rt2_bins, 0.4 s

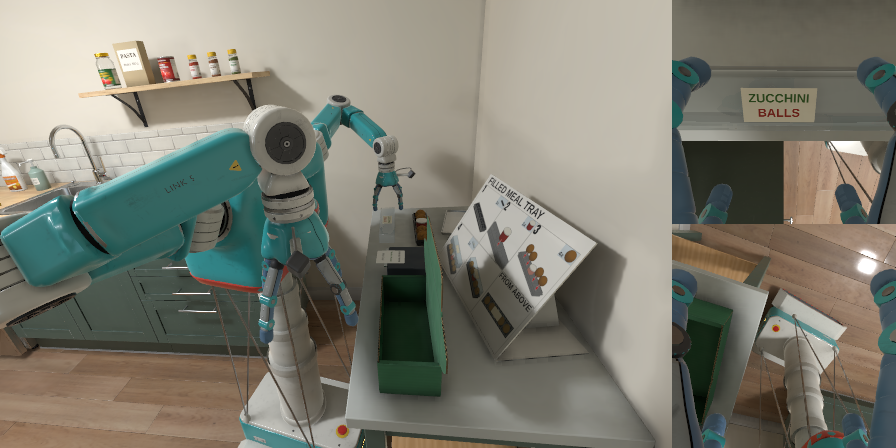R 337 -403 310, 0 0 -100, -97 25 0, 126, tips 0 -73 123, 72 0 123, 0 72 123, -72 0 123. L 259 431 108, 0 0 -100, 84 -55 0, 115, tips 0 64 123, 64 0 123, 0 -64 123, -64 0 123. Base. Camera 529 -718 584, -36 83 -42, 93 35 -11

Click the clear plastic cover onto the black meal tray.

0 128 128 128 128 128 128 0 128 128 128 128 128 128 128 128 128 128 128 128 121 131 86 128 128 128 49 128 123 128 122 128 128 128 134 128 135 128 128 128 128 128
